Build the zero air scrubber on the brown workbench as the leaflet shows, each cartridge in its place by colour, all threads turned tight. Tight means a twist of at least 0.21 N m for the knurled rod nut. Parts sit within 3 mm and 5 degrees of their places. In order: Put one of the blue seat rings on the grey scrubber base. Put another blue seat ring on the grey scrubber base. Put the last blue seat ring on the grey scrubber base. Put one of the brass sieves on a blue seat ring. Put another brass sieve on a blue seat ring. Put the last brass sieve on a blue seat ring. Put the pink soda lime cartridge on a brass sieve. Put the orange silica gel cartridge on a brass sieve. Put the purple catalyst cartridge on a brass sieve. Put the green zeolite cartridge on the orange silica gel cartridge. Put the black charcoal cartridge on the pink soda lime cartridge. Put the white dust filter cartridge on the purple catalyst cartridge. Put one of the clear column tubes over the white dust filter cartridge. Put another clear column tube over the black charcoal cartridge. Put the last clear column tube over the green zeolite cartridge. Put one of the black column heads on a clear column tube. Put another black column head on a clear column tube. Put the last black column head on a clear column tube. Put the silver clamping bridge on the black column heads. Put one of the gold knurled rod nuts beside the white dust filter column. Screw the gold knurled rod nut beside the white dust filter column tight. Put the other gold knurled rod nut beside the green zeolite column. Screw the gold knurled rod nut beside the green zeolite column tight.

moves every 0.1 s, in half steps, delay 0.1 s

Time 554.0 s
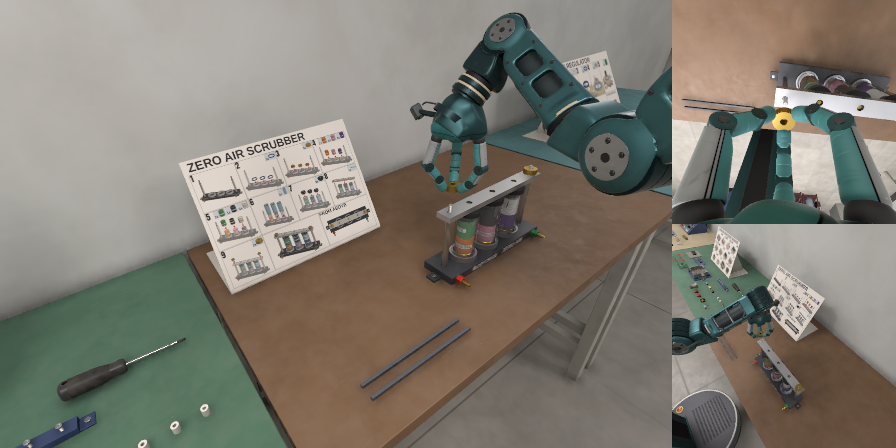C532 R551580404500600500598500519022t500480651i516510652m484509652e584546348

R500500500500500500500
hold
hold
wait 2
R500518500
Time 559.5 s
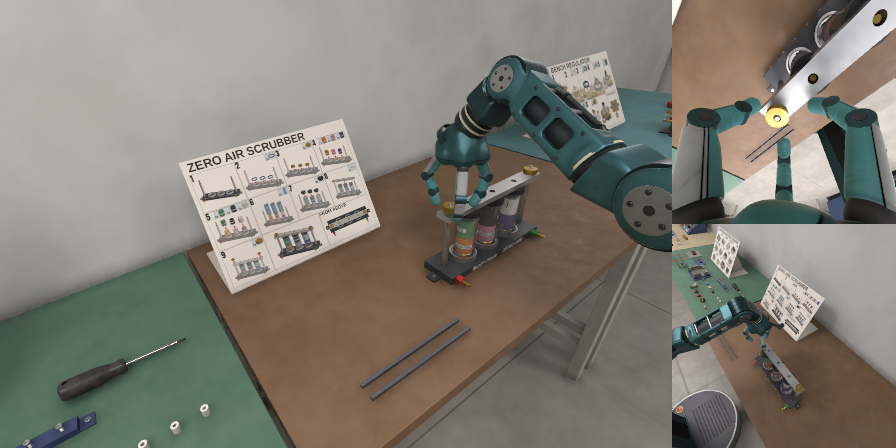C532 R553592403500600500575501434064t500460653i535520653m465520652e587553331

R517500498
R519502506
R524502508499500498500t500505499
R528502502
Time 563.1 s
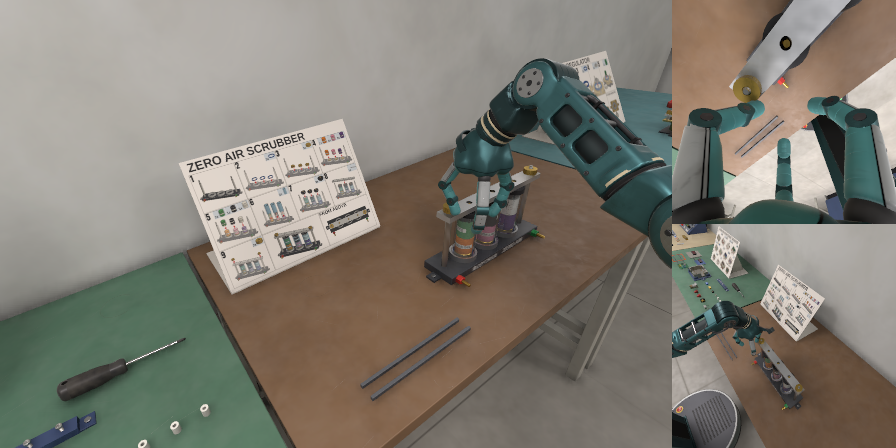C532 R558592393500600500575500434060t500466651i535520653m465520652e590556322

R484500526t500491502
R493500530t500491501
R505500531t500492501
R515500528
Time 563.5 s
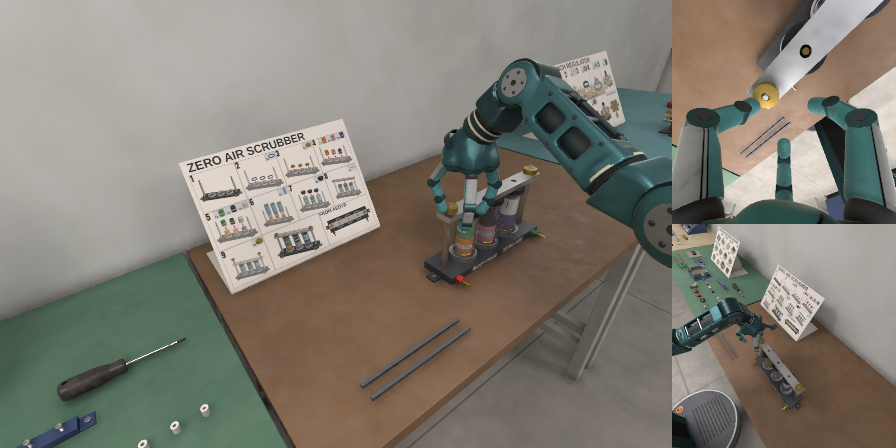C532 R554592397500600500575500434065t500458653i535520653m465520652e588555326

R517500520t500501500
R518498513
R521500505t500504500
R522500500t500504500
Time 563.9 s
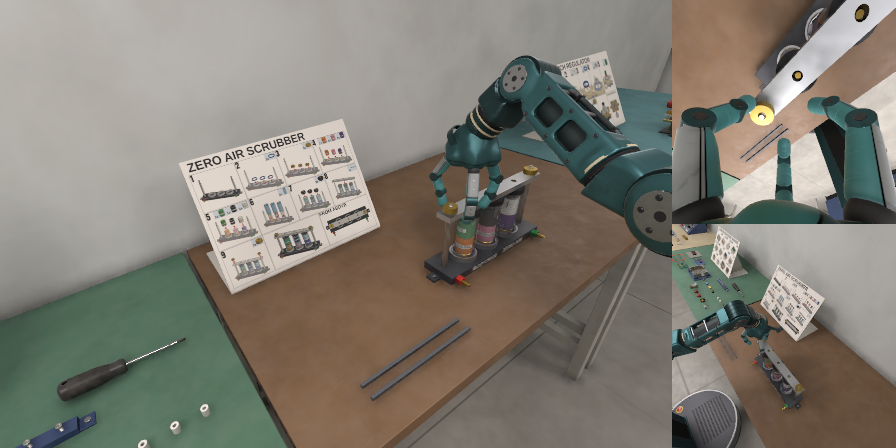C532 R557592402500600500575500434067t500454653i535520653m465520652e588554329

R523500493t500505499
R521500485t500507499
R515502477t500508499
R508500471t500508499
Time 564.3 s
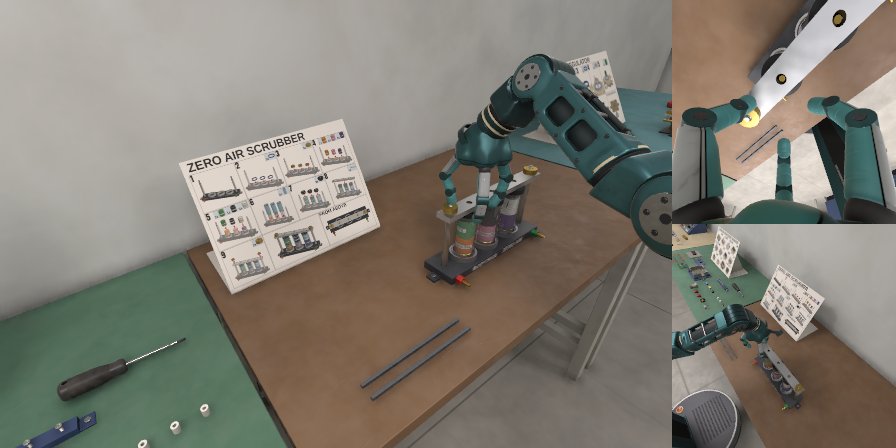C532 R562592401500600501575500434067t500455653i535520653m465520652e590555328

R498500470t500506499
R486500473
R480500479
R479500486t500498500
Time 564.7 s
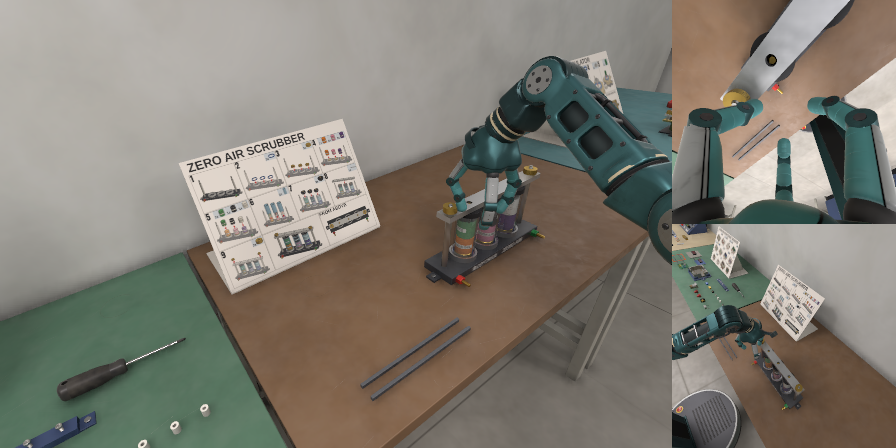C532 R562592395500600500575500433062t500463652i535520653m465520652e591556323

R477502494t500496500
R476500501
R476500510t500493502
R476500519t500491502
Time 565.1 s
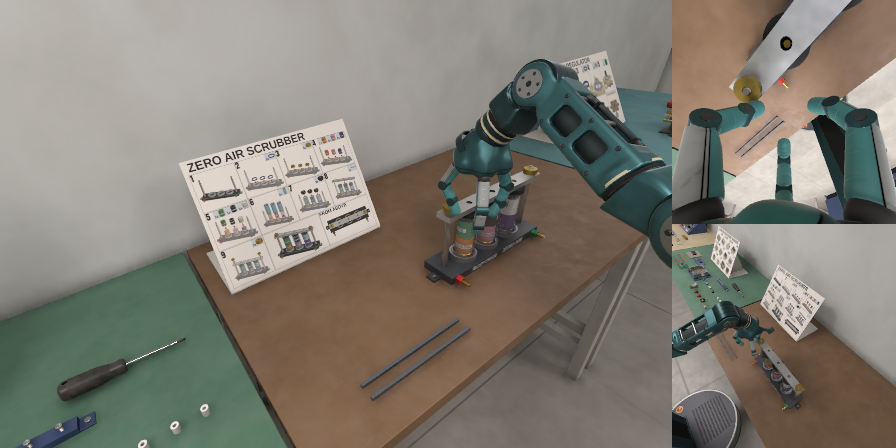C532 R558592393500600500575500434060t500466651i535520653m465520652e590556322

R484500526t500490502
R495500530t500490502
R505500531t500493501
R510500529
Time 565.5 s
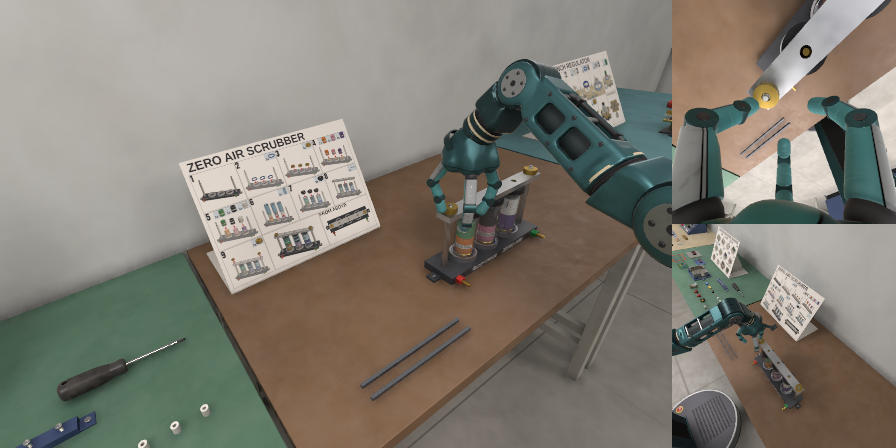C532 R554592397500600500575500434066t500457653i535520653m465520652e588555326

R500500522t500502500
R488498515t500505499
R486498507t500505499
hold
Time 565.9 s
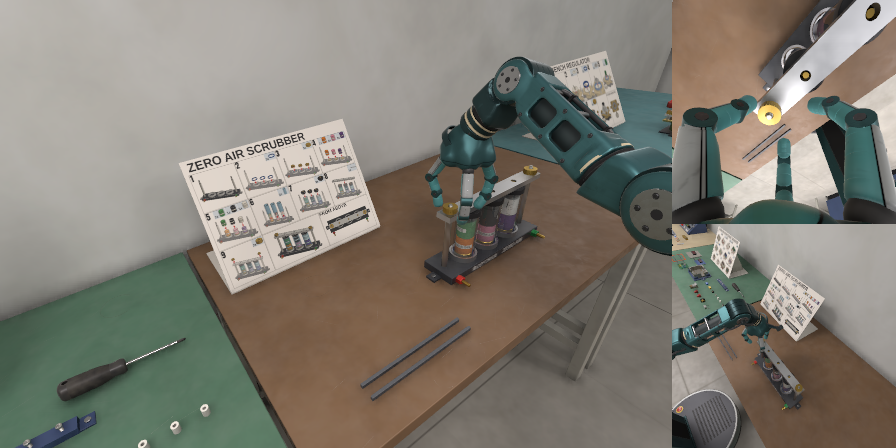C532 R554592402500600500575500434066t500456653i535520653m465520652e587554330

hold
R503500501
hold
hold
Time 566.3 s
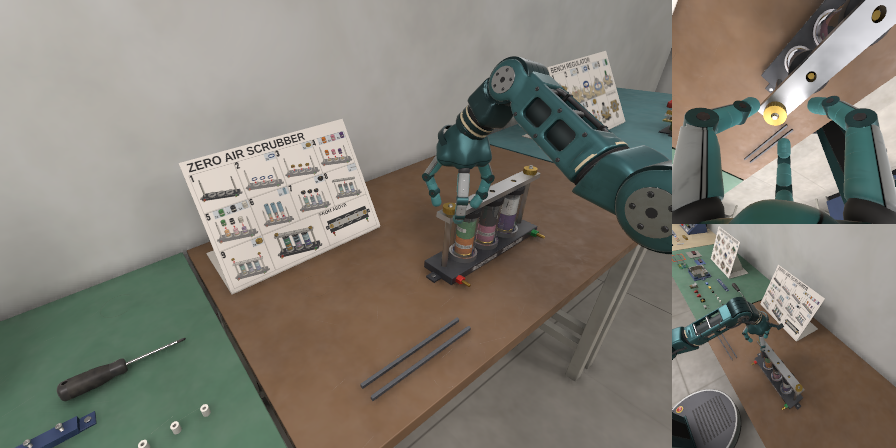C532 R553592403500600500575500434064t500459652i535520653m465520652e587553331

R509500491
R516500487
R521500496
R522500504t500502500
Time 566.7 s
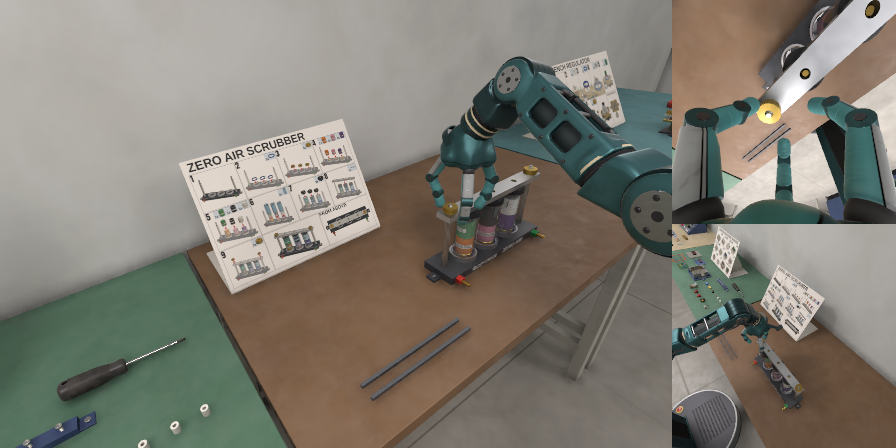C532 R555592401500600500575500434065t500458653i535520653m465520652e588554329

R525500505t500505500
R525500501
R524502490t500506499
R520502483t500506499
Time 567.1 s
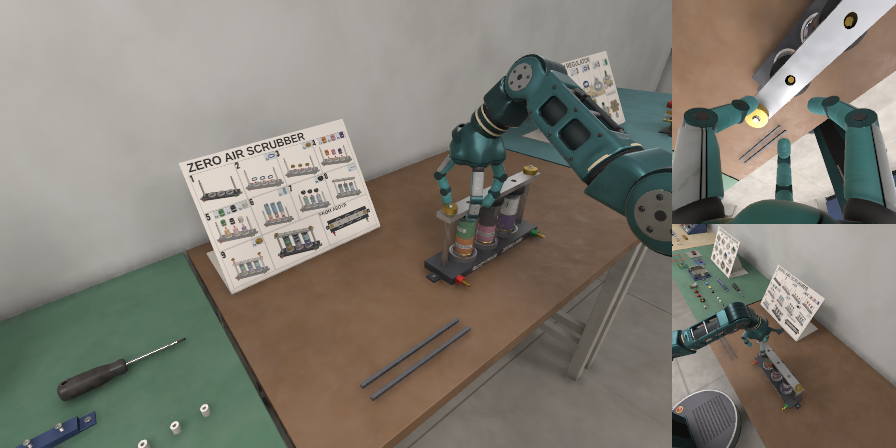C532 R560592402500600501575500434066t500456653i535520653m465520652e589554329

R512500476t500505499
R505500475
R497500472
R489500474
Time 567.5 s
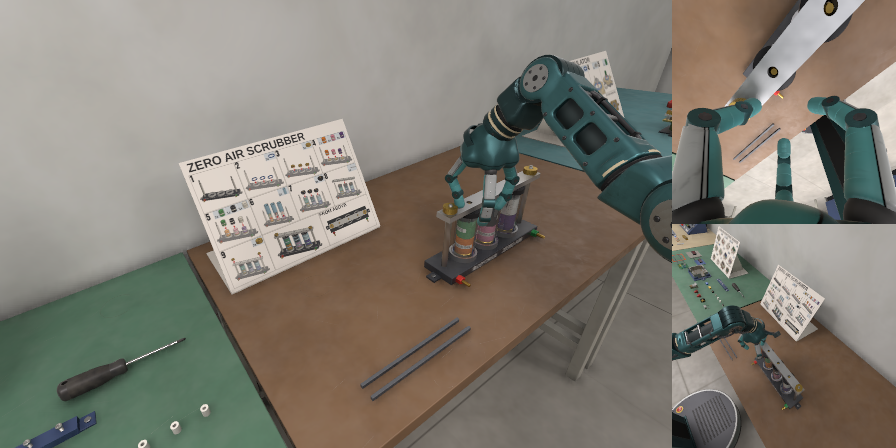C532 R563592399500600501574500433062t500462652i535520653m465520652e591555325

R482500478t500499500
R477500485t500497500
R477502494
R476502501t500495501
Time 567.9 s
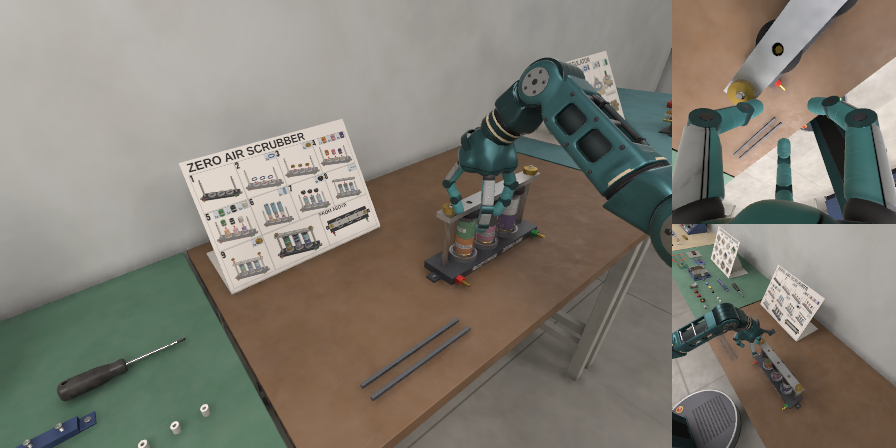C532 R560592394500600500575500434061t500464652i535520653m465520652e590556322

R476500510t500493502
R478500518t500492502
R484500526t500491502
R493500530t500491501
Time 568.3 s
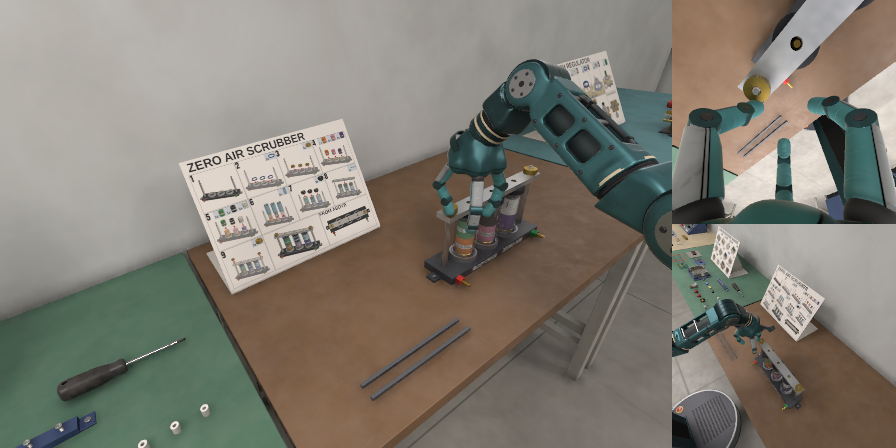C532 R555592394500600500575500434061t500464652i535520653m465520652e589555324

R505500531
R515500528
R517500520
R518500513t500502500
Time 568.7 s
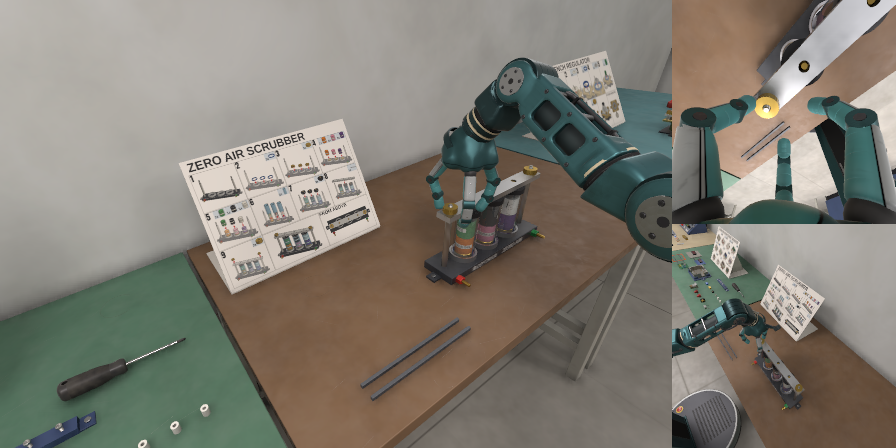C532 R555592400500600500575500434068t500454653i535520653m465520652e588554328

R521500505t500504500
R522500500t500504500
R523500493t500505500
R521500485t500507500
